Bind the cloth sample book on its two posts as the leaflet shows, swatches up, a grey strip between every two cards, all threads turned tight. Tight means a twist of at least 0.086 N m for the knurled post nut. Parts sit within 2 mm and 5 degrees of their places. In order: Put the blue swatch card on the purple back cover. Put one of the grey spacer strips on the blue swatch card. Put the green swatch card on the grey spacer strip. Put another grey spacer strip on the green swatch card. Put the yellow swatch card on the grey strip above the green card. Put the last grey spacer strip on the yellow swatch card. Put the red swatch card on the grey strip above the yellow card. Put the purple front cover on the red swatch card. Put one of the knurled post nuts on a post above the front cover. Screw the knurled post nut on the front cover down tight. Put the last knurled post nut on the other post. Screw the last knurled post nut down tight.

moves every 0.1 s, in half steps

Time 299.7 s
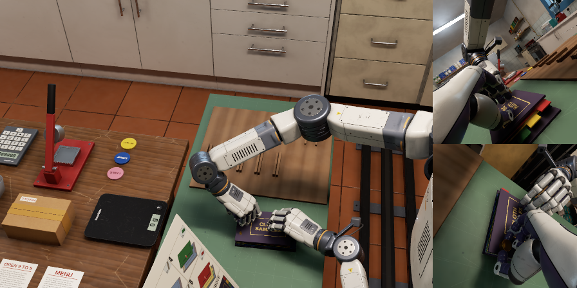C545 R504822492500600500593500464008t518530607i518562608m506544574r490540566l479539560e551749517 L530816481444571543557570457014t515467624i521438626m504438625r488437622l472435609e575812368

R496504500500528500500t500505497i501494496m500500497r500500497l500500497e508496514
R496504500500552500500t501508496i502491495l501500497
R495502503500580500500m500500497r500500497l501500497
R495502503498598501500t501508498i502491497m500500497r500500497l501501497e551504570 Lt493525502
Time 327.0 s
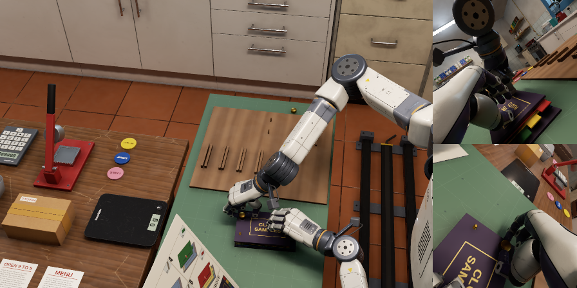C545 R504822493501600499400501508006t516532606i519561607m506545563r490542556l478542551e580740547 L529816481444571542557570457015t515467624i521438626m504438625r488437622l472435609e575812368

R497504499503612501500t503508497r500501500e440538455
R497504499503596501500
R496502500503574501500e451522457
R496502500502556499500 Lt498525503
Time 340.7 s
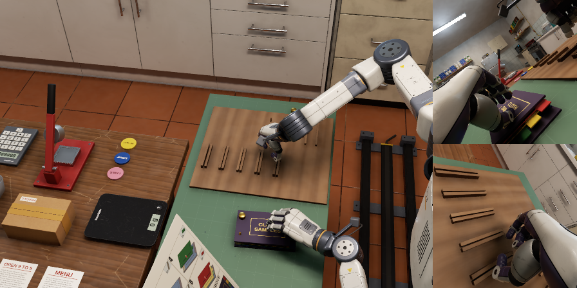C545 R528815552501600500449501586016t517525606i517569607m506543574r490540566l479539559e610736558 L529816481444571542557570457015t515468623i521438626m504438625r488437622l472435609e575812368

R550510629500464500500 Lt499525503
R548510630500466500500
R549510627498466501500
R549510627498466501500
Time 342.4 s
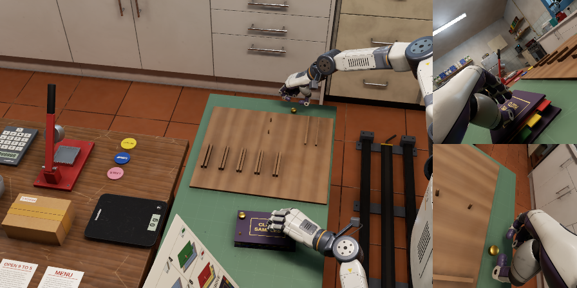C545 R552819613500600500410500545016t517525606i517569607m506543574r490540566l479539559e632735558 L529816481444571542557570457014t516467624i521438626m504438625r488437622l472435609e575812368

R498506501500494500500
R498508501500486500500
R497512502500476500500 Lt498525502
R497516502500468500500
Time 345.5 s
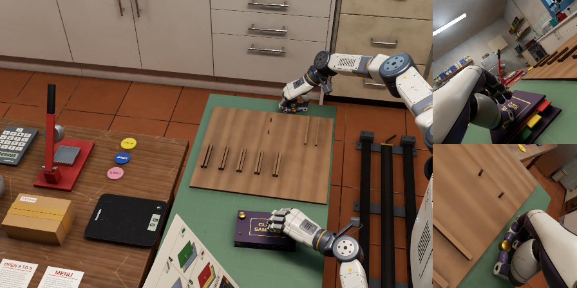C545 R551830613499600500400499494006t518530606i518561607m506543572r490540564l479540558e616748557 L529816481444571542556570457014t515467624i521438626m504438625r488437622l472435609e575812368

R498500501t500507498i501493498m500500497r500500497
R497488499i501492497m500500497l501501498 Lt496527502
R495472496500496500500m500500497r500500497l500500498 Lt496527501
R489456478502486499500m500500497l500500498
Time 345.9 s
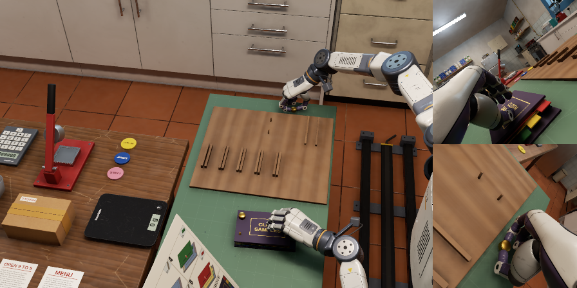C545 R551828612500600500400500493006t517531606i518561608m506543569r490540561l479540555e618745558 L529816481444571542557570457014t515467624i521438626m504438625r488437622l472435609e575812368

R480450451501470497500m500500497r500501497l500500498
R468450424500452496500 Lt497526502
R460454398500436493500m500500497r500501498l500501498
R453460383501426495500
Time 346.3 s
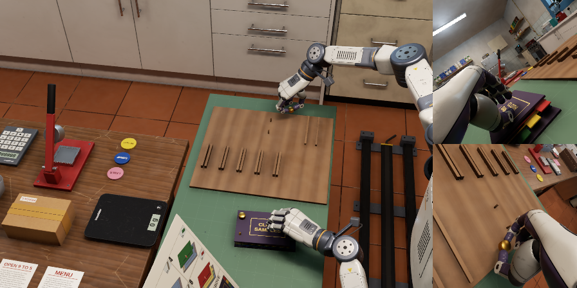C545 R547818601501600501405502469006t517531607i518561608m507543565r490541558l479540553e622740559 L529816481444571542556570457015t515468623i521438626m504438625r488437622l472435609e575812368

R452460377501424495500m500501498r500501498
R452462377501424497500 Lt498525503
R452462375501422497500m500502499l500501499
R452466375501420497500r499501499
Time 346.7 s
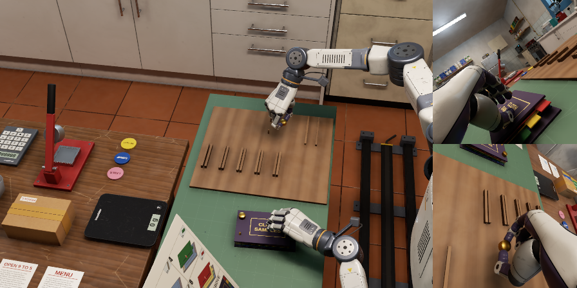C545 R537808572502600505440506420006t517531607i518561608m507544563r490542556l478541552e618739558 L529816481444571542556570457015t515468623i521438626m504438625r488437622l472435609e575812368

R451470376501422497500
R450472374499420498500
R452478375497422499500e418506484
R451482373498420501500 Lt498524503
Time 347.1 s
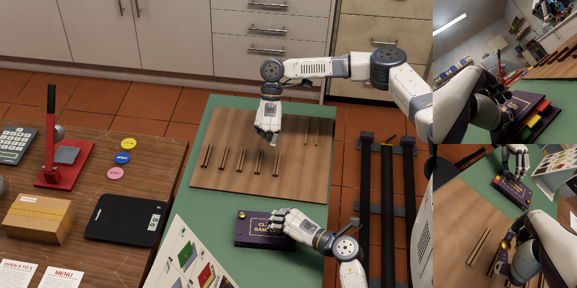C545 R528802547499600506492506400007t517531607i518561608m507545562r490542556l478542551e604741556 L529816481444571542556570457015t515468623i521438626m504438625r488437622l472435609e575812368

R451490373500420500500
R450498374497422499500e394504459 Lt498523504
R451508376496424498500e389506448 Lt498522504
R451516376498424497500e385512434
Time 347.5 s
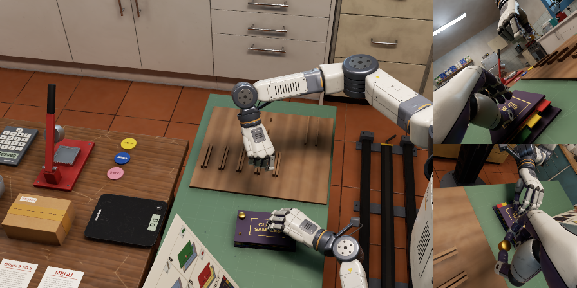C545 R518801520496600504548506412007t517531607i518561608m507545562r490542556l478542551e583742548 L529816481444571542557570457014t515467624i521438626m504438625r488437622l472435609e575813368

R452528377498426497500e391514423
R450540378498426497500 Lt498523502
R452548382498428497500
R457556390499434494500 Lt498524502
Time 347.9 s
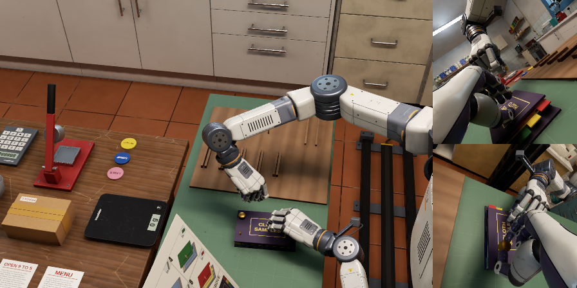C545 R510807498496600501582504443007t517531607i518561608m507545562r490542556l478542551e561746530 L529816481444571542557570457013t515466624i521438626m504438625r488437622l472435609e575813368

R461558400499440494500
R468552419500452496500e439516394 Lt498524502
R478536448501470497500e463508427 Lt498525502
R486520476500484500500
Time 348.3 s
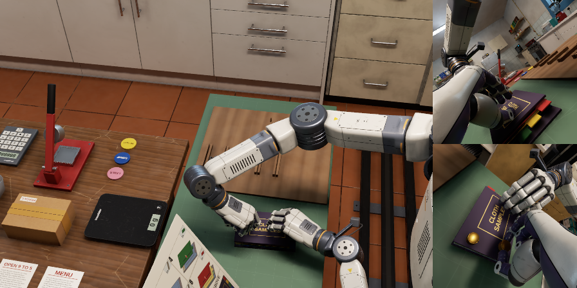C545 R502818477500600500598500480007t517531607i518561608m507545562r490542556l478542551e548750509 L529816481444571542557570457014t516467624i521438626m504438625r488437622l472435609e575812368

R493512492 Lt497525502
hold
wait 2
Lt498525502
R497504502
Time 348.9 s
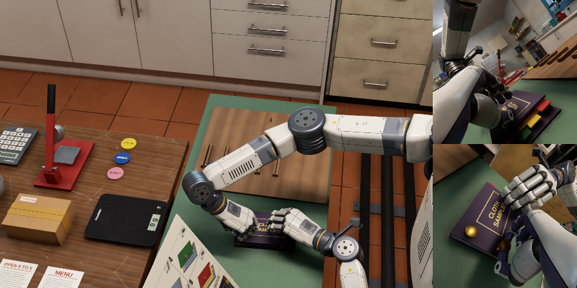C545 R502819476500600500599500483007t517531607i518561608m507545562r490542556l478542551e547751507 L529816481444571542557570457014t515467624i521438626m504438625r488437622l472435609e575813368

R497508502 Lt498526502
R497510502
R497512502
R497512502
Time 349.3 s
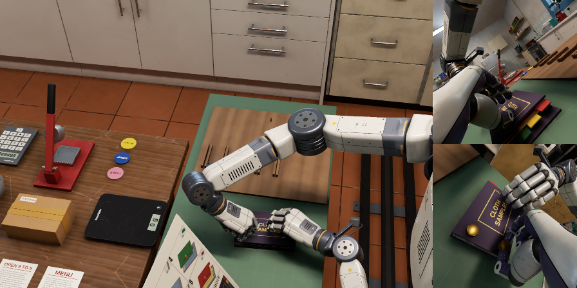C545 R501820476500600500599500483007t517531607i518561608m507545562r490542556l478542551e547752506 L529816481444571542557570457014t515467623i521438626m504438625r488437622l472435609e575813368

R498512501
R498512501
R498514501 Lt497526502
R497500502
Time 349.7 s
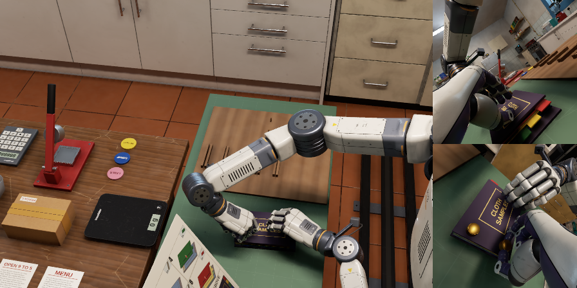C545 R501821476500600500599500483006t517532606i518561607m507545562r490542556l478542551e547752506 L529816481444571542556570457014t515467623i521438626m504438625r488437622l472435609e575812368

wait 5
R498502501
hold
hold
R498504501 Lt498526503
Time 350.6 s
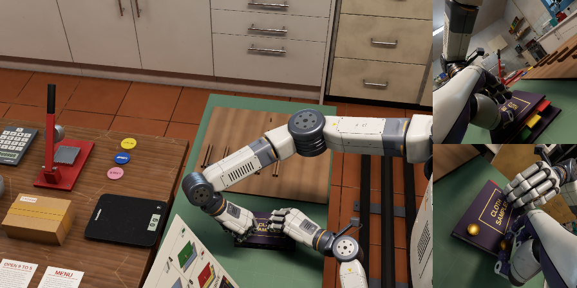C545 R501821476500600500599500483006t517532606i518561608m507545562r490542556l478542551e547752506 L529816481444571542557570457015t515467623i521438626m504438625r488437622l472435609e575813368

R498506501500498500500
R498508501
R497510502
R497510502 Lt498525502
